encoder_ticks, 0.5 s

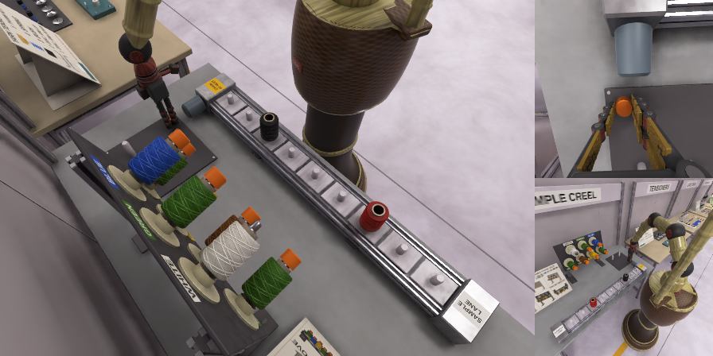R joints 7 48 36 68 0 29 -24, 658 -72 23, 0 0 -100, -30 95 0, 32. Torso joints 440. Base. Camera 617 723 820, -19 -47 -86, -91 41 -2
2124,2591,2457,2818,2053,2373,1770,32,440,0,0,2048

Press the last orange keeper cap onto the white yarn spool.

2125,2550,2455,2844,2053,2390,1769,18,440,0,0,2048
